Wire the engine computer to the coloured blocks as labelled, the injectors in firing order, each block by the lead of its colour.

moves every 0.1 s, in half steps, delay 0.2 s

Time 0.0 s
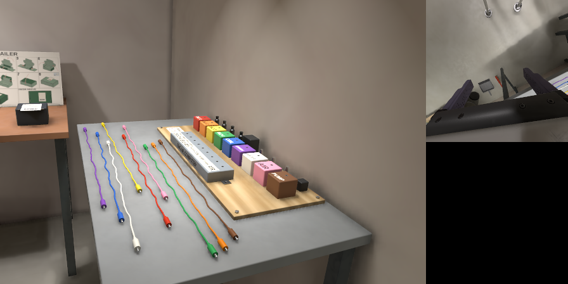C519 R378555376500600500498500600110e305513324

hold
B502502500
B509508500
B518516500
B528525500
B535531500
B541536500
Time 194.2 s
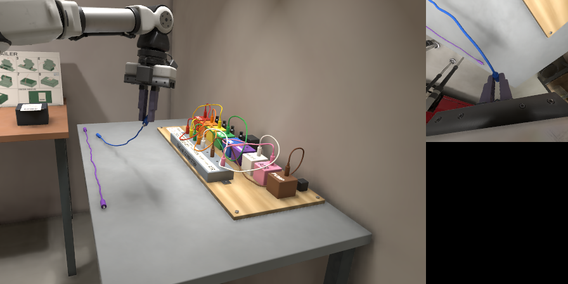C519 R464551445495598482596500471011e404503392

R528464571526528489500
R530472575527528486500
R532476578527528486500
R532482578526528484500
R532488578525528483500
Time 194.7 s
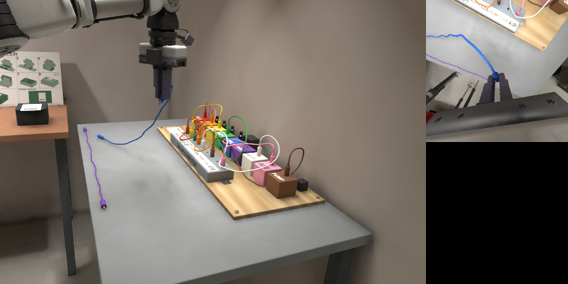C519 R473541466505600507584500445011e409502397

R534492579524526481500
R537496580525526478500
R541502578524526476500
R542508573522526477500
R545514569522524477500
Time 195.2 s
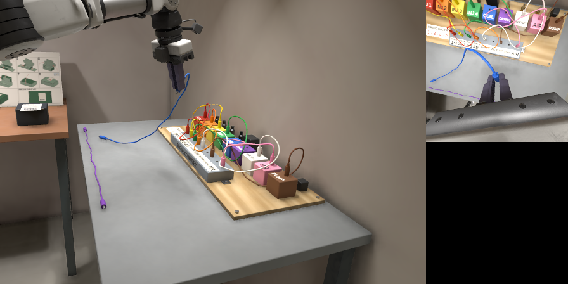C519 R481540484524594523570500429011e413504401

R549524565520524474500
R555536555519524472500
R556546543519524472500e519530510
R555556532518522470500
R553566524517522468500
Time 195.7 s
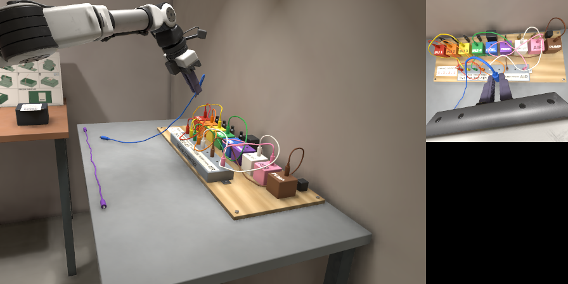C519 R494546499549581531553500415011e417507405

R549582520514520470500
R542596516512516476500
R529608512508510485500
R516614505503504492500
R503612501
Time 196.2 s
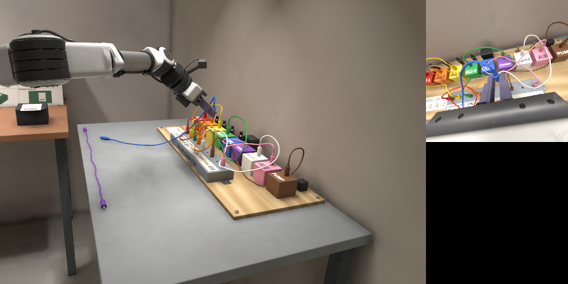C519 R506568504570565530539501408011e423522407

R496602500e506558503
R482568500e500540496
R471532501e498522492
R477506499
R488504499
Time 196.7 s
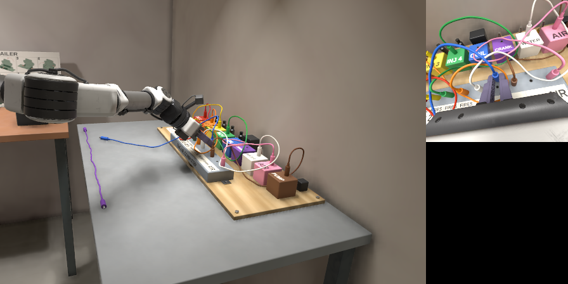C519 R503588505571563530539500408011e424535407

hold
hold
hold
hold
R498502501
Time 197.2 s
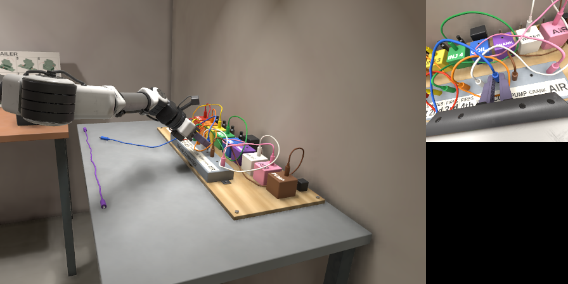C519 R502589505571564530539500408011e423535406

R499506503
R499510503
R498510501
R500512500
R500516500
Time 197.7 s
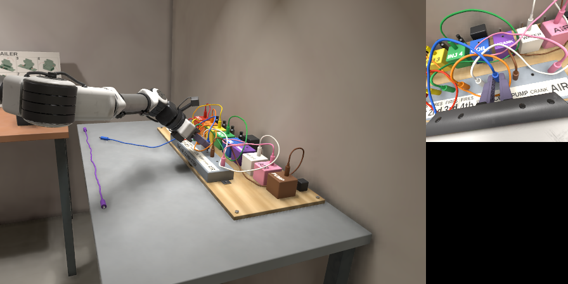C519 R501591505571564530539500408011e424536407

R500520500
R498524501
R500530500
R500534500
R500530500
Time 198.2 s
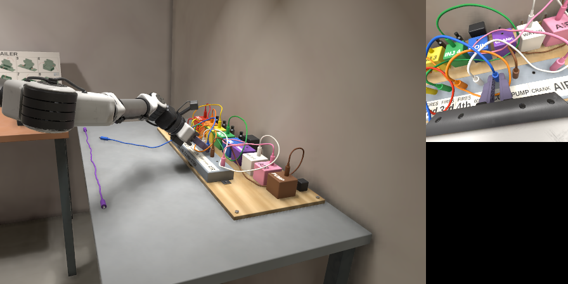C519 R502593505572562530539499408011e423540407

hold
hold
R500520500
R500510500
R500502500
R500496500498500505510e504484507
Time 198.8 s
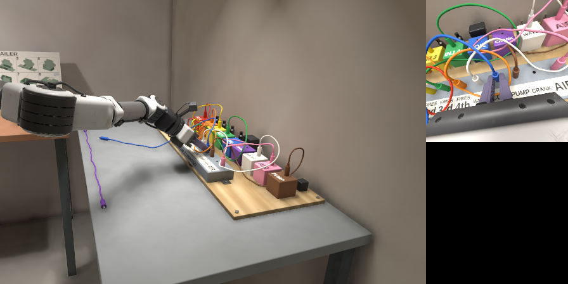C519 R502593505572562531539499408011e423540406

Re504484503
R498494501
hold
hold
hold
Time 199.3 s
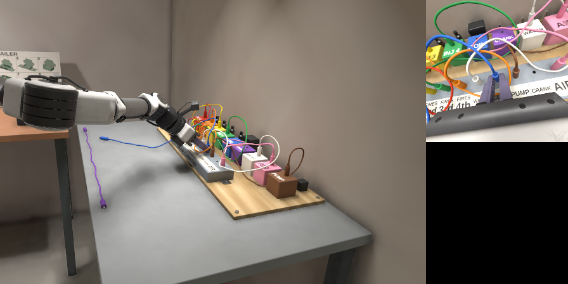C519 R501593505571564530539500408021e424537407

R499500498
R485486492
R468466485
R450442478
R444422475e473448460
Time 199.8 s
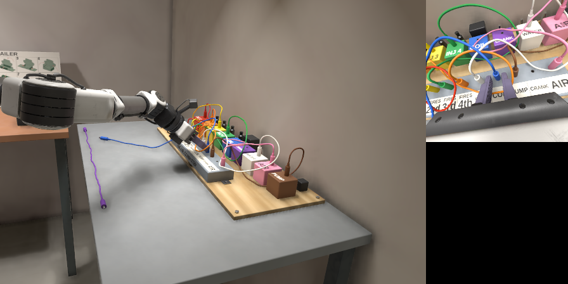C519 R498589504571564530539500408021e422536404

R444410475497502508500e474422471
R448406478492506515500
R450418490489508526500
R449432502488508533500
R441450517487510536500
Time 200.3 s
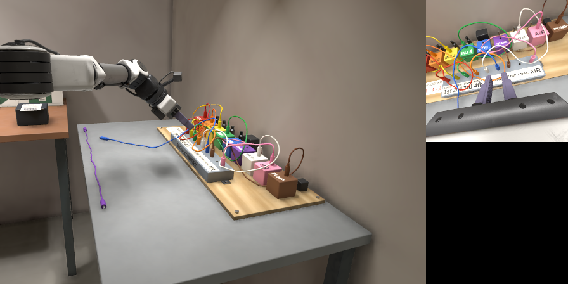C519 R484568498565572525536500407021e417517399

R435464527486510539500
R431476536488512538500
R431484540488512538500
R428490544490512537500
R429492546490512537500
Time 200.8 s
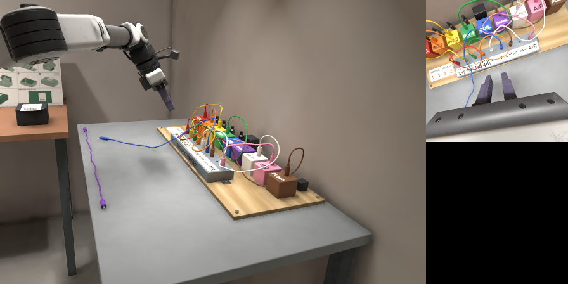C519 R468559505540591512527500404021e420505412

R428496548491514539500
R428500548493514538500
R427504551494514537500
R427506551494514537500
R427506554494516537500
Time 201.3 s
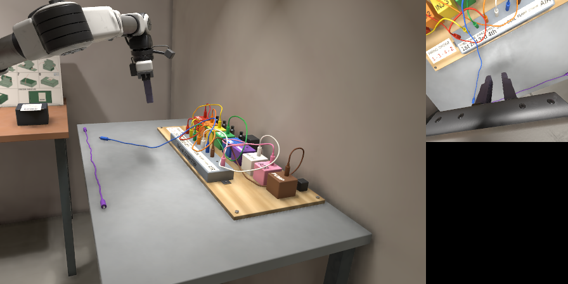C519 R449558518509600502515501401021e426504428

R427510554496518536500
R425512555499518537500
R425516555501518536500
R424522557501518536500
R424528557502520535500
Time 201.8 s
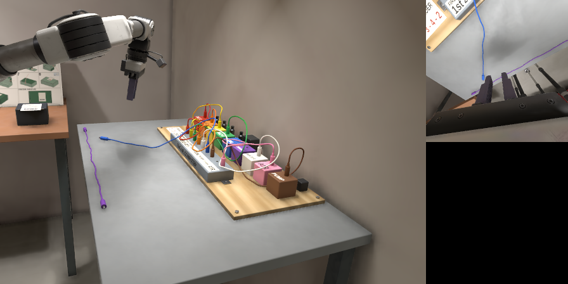C519 R428562534474597501498501400021e431509442

R425536555502520535500
R428546553504522534500
R432558551506522533500
R440570545507522530500
R452584534507520526500
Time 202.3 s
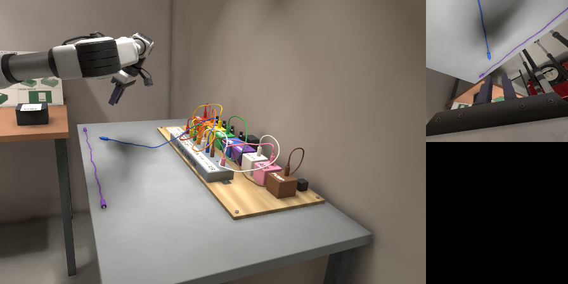C519 R410573548448584511479500402021e434522450

R466592526506516520500
R481580515504510512500e500568496
R490560507e499544498
R498534501
hold
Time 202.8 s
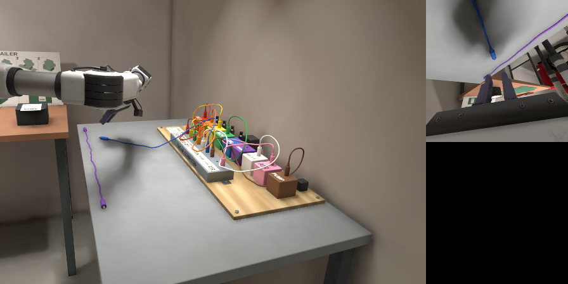C519 R403592552439577520470500405021e435539451

hold
hold
R498516501
R496534500
R495544498
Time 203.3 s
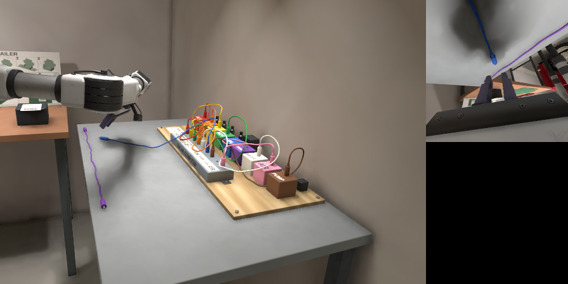C519 R403594552439577520470500405021e435540451

R497542499500498500500
R499534498
R500528500
R500520500
R500516500
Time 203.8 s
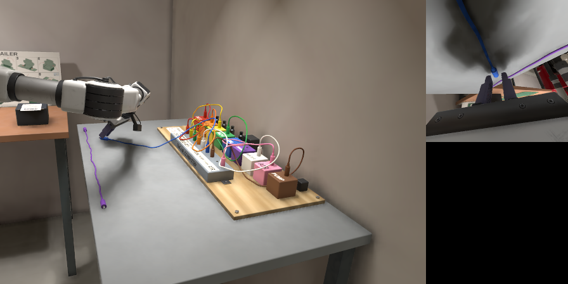C519 R402604552439577519471500404021e435545452

R500508500
hold
R500502500500500500479
hold
hold
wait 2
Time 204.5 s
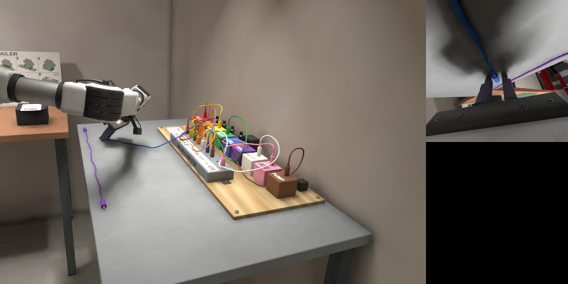C519 R402606552439577519471500404021e434546452

hold
hold
hold
R501480497
R503454492
R507424483500500496500
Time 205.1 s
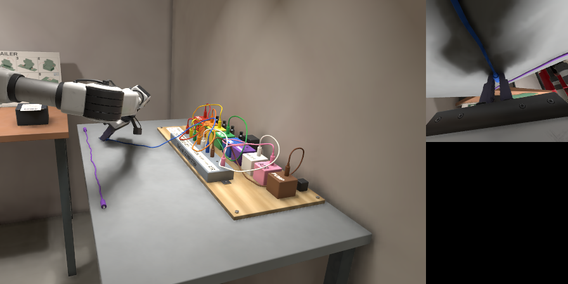C519 R403605552439577519471500404012e435546452

R511406474499498489500
R514396466495494482500
R516396462492492475500e496412479
R518398457491490469500e490404480
R523400452491490466500
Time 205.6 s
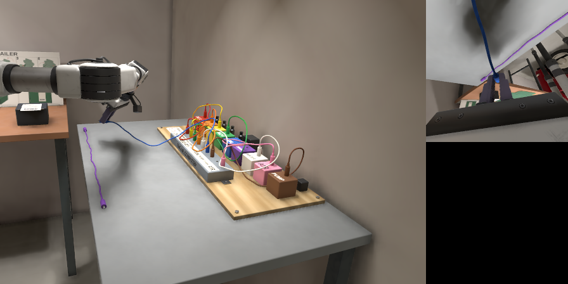C519 R405581545448584515474501404012e435528446

R531406448491488466500
R538414442491488466500
R547426435494488467500e473434456
R557436428494488467500e480468449
R566450423494488467500e484486443
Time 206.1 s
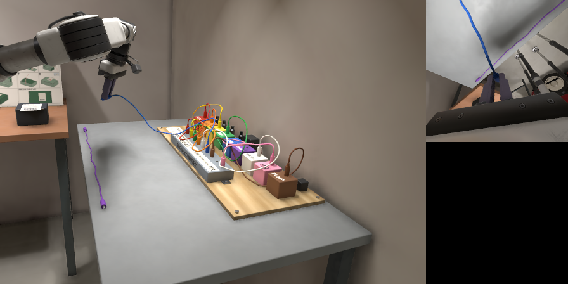C519 R414558531475597505484501401012e429505437

R572462422494488467500e479484439
R577474422497488468500
R578482421497488468500
R583488425499488467500
R589492433499486467500
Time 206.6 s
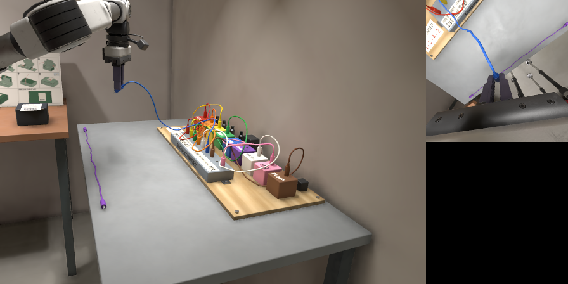C519 R432549511504600501494501400012e423501421

R598494445500486469500
R602494458500486470500
R608494478500488470500
R612494494502488470500
R611496514505486470500
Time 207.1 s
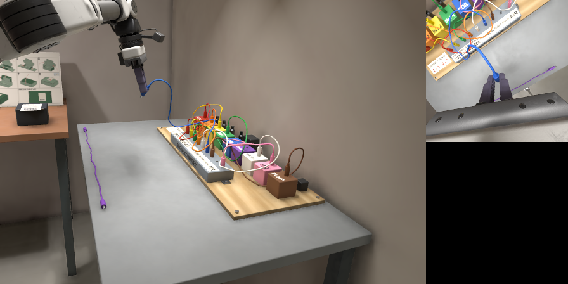C519 R460546497533594503508500400012e418502409

R610498529505484470500
R606498544505484470500
R602500553506486472500
R597502558507486474500
R598502559507484474500
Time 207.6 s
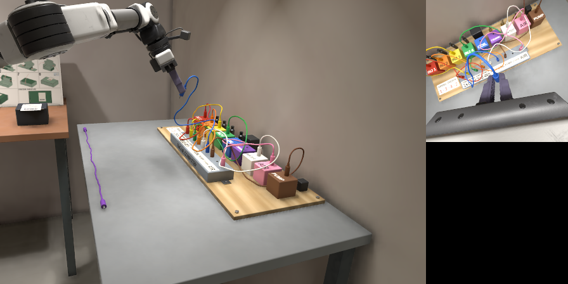C519 R485546504552585510519500402012e422505415

R598504559507484474500
R598508559509484475500
R597514558510484477500
R596522554510484479500
R585546546507488483500
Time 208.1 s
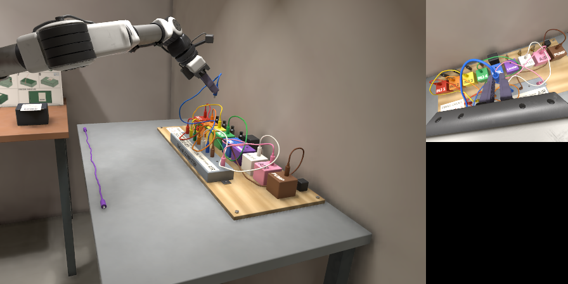C519 R510547518567571523533500406012e429513425

R569572537505492488500
R547596525503496494500
R527606517
R513608511
R506600508
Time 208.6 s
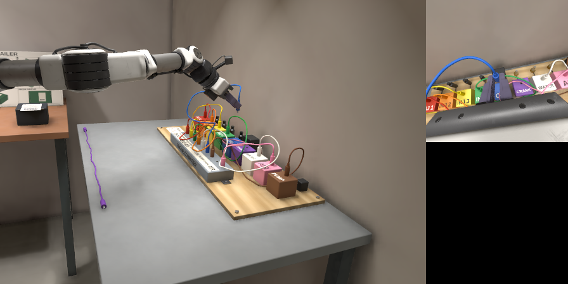C519 R526566526571564530539499408012e433527434

R502576504
R501552502
R500524500
R498510501
hold
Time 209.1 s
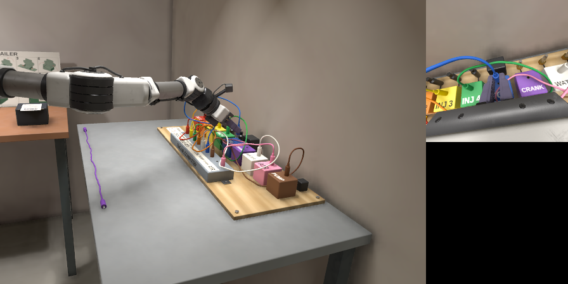C519 R527583526571564530539500408012e434537436

hold
hold
hold
hold
hold
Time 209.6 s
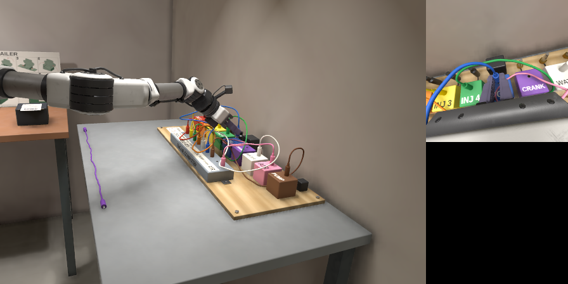C519 R527583527571564530539500408012e434537436

hold
hold
hold
hold
hold
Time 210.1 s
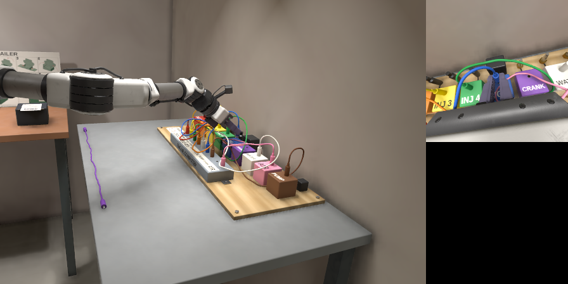C519 R527583527571564530539500408012e434537436

hold
R498504501
R498506501
R498510501
R498510501
R500514500
R500516500
R500520500
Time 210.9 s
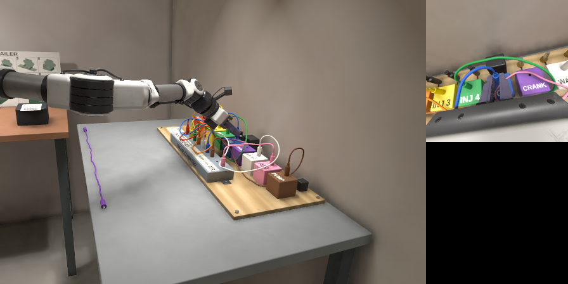C519 R527585527571564530539500408012e434538436

R500526500
R500534500
R498540501
R500540500
hold
